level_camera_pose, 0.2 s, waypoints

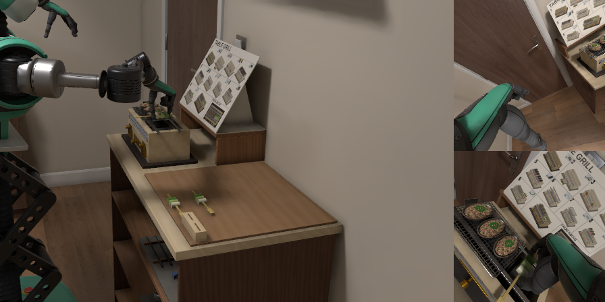R -209 545 1857, 0 100 0, 77 0 64, 32, tips 15 13 124, 15 76 126, 6 45 63, -10 43 56, -22 42 51. L -666 337 2226, 0 100 0, -85 0 -53, 96, tips 15 12 123, 21 -106 124, 4 -106 125, -13 -107 122, -28 -104 102. Base. Camera 1525, 2 34 94, 100 -5 0
R448636714500600500577500564032t500500500i500500500m500500500r500500500l500500500 L334584806500600500415500447096t500500500i500500500m500500500r500500500l500500500 B500500500

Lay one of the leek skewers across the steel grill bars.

R448639714499600501577500564017t500510499i501490499
